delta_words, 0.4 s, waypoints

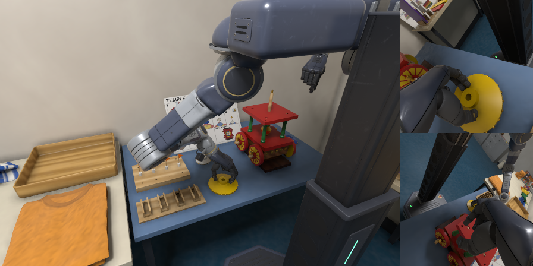R 487 303 908, 0 100 0, -63 0 -78, 14, tips 15 26 124, 15 68 125, 7 43 74, -10 40 66, -22 39 59. L 91 634 707, 0 100 -1, -99 0 16, 48, tips 15 -15 124, 24 -78 125, 6 -78 125, -10 -40 66, -22 -39 60. Base. Camera 625, -1 49 87, 100 2 0

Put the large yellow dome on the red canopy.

R right 0 tipaway 0t500500500i500500500m500500500r500500500l500500500 L left 1 tipaway 0 close 11t500493500i500505500m500505500r500500500l500500499 B500500500
